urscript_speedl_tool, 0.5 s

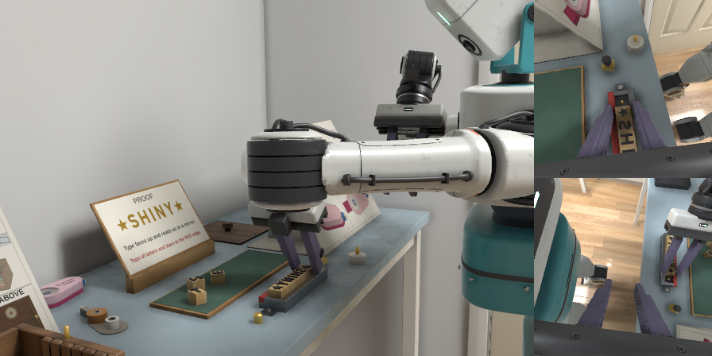R 244 211 1033, -24 87 -44, -88 0 48, 40. L 64 352 1018, 25 86 45, 88 0 -48, 36. Base. Camera 391, 0 18 98, 100 3 0

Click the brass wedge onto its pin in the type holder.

speedl(in_tool([0.000, 0.000, 0.000, 0.00, 0.00, 0.00]), a=5) # right
rq_move(176) # right
speedl(in_tool([0.046, -0.003, -0.041, 0.01, -0.01, -0.02]), a=5) # left
rq_move(183) # left
set_base([0.000, 0.000, 0.000])
